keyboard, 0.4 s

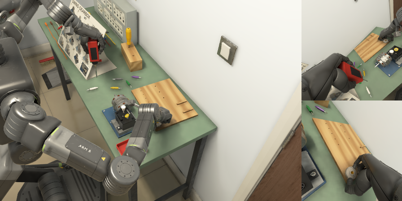R 60 978 781, 0 100 0, 56 0 83, 19, tips 17 23 107, 17 69 108, 6 44 63, -10 41 57, -22 41 52. L -231 707 967, 0 100 0, -94 0 -33, 35, tips 6 -20 123, 22 -69 125, 6 -71 126, -13 -71 122, -27 -67 109. Base. Camera 992, 2 72 69, 100 -3 0

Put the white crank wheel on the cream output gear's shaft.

R> a9 r25 s2 x15 middle 0 1 0 ring -1 1 -1 L> x15 thumb -2 1 0
